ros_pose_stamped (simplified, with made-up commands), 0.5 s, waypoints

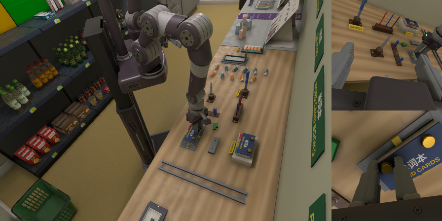R 204 -381 42, -1 1 -100, -92 -39 1, 24. L 299 66 258, 41 -87 -29, -81 -49 33, 94. Base. Camera 39 -976 813, 3 71 -71, 96 -22 -17
right_pose: {position: {x: 0.2037, y: -0.3812, z: 0.0415}, orientation: {x: 0.833, y: -0.553, z: -0.006, w: 0.000}}
right_gripper: {position: 0.0239}
left_pose: {position: {x: 0.2986, y: 0.0661, z: 0.2583}, orientation: {x: 0.744, y: -0.305, z: 0.438, w: 0.402}}
left_gripper: {position: 0.0940}
base: {forward: 0.0000, left: 0.0000, turn_left: 0.000}

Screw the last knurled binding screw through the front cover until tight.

right_pose: {position: {x: 0.2038, y: -0.3814, z: 0.0421}, orientation: {x: 0.658, y: -0.753, z: -0.007, w: 0.001}}
right_gripper: {position: 0.0000}
